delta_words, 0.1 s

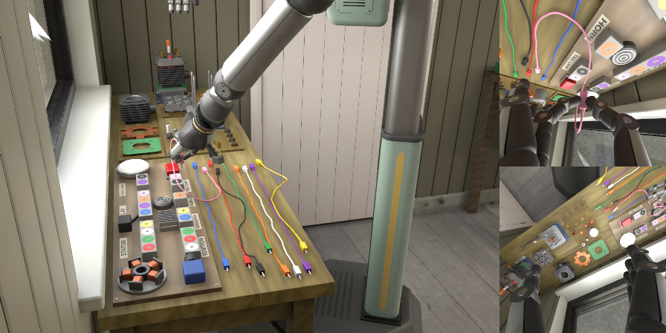R -188 232 1641, 0 100 0, -24 0 -97, 126, tips 0 -75 145, 23 74 147, 0 74 147, -23 74 147. L -179 560 1253, -43 76 48, -73 2 -68, 5, tips 0 13 144, 23 -85 142, 0 -9 145, -23 -80 145. Base. Camera 686, 0 43 90, 100 1 0

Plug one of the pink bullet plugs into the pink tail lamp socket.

R right 0 L left 17 down 8 away 39 tipaway 5 ccw 6 tipleft 5 close 5t500475486i500500500m500535476r500500500 B500500500
